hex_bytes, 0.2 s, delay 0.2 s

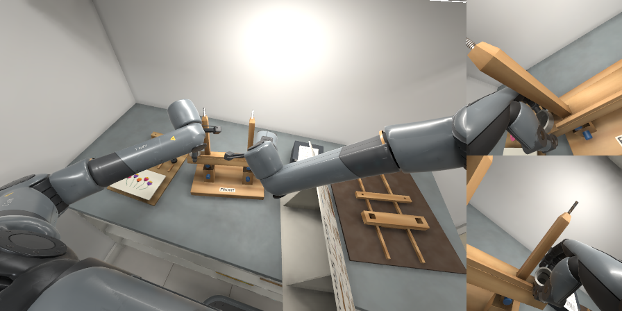R 94 508 459, 7 95 30, 26 -31 92, 34, tips 17 21 123, 26 70 125, 6 71 125, -13 41 58. L -137 534 481, -8 98 -21, 10 -20 -97, 52, tips 17 -13 124, 27 -81 125, 6 -81 125, -13 -40 67. Base. Head 17 49. Camera 684, 0 75 66, 100 0 0

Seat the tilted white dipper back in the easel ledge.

7F08277F99448BA895CDF8008008008008008008008008007FE80E7F9800800800800800800769800800800800800800800800800800800800800800800800800
